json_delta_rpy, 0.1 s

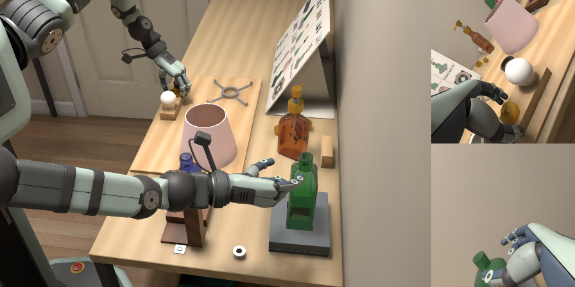R 643 191 988, 25 95 -20, 97 -26 0, 34, tips 12 7 104, 12 71 105, 5 37 62, -8 34 56. L 177 540 827, 1 0 -100, -100 3 -1, 49, tips 12 -9 105, 20 -70 105, 5 -71 105, -9 -34 56. Base. Camera 829 -372 1545, -38 67 -64, 89 46 -5

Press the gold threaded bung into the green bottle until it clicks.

{"left": {"position": {"x": -0.4, "y": -0.1, "z": 0.4}, "grip": 0.62}}
